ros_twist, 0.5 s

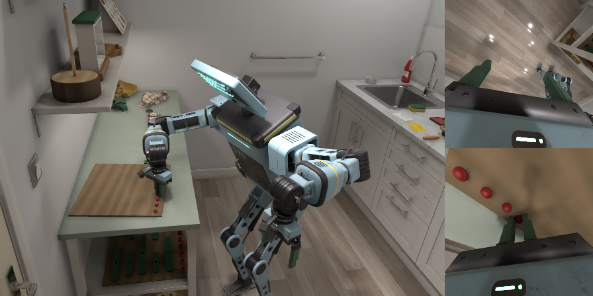R 494 -114 23, 0 -1 -100, 37 -93 1, 16. L 428 579 214, 0 0 -100, 0 -100 0, 110. Base. Camera 1034 1158 977, -50 -73 -47, -84 55 4

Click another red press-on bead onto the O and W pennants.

right_twist: {linear: {x: -0.026, y: -0.074, z: 0.080}, angular: {x: 0.00, y: 0.00, z: -0.12}}
right_gripper: {position: 0.000}
left_twist: {linear: {x: 0.000, y: 0.000, z: 0.000}, angular: {x: 0.00, y: 0.00, z: 0.00}}
left_gripper: {position: 0.110}
cmd_vel: {linear: {x: 0.000, y: 0.000}, angular: {z: 0.000}}
